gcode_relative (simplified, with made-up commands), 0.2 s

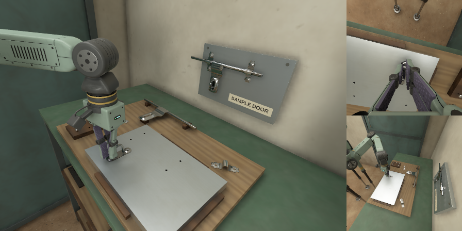R 545 99 71, 0 1 -100, -32 95 0, 7. Camera 423 -295 406, 56 66 -49, 78 -62 6

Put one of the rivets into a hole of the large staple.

G91 G1 X-1.2 Y-1.3 Z-0.5 A0.0 B0.0 C0.0 S0.0
